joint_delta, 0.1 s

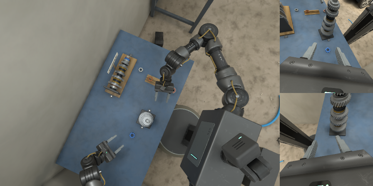R joints 70 55 -76 126 -53 19 -123, 373 -140 163, -21 74 -64, 96 28 0, 62. L joints 106 39 -123 87 -41 59 -145, 512 203 208, -38 -66 -64, -87 50 0, 62. Torso joints 713. Camera 467 -16 1231, 5 -10 -99, -91 -41 0

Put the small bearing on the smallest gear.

R454573465505531496417500
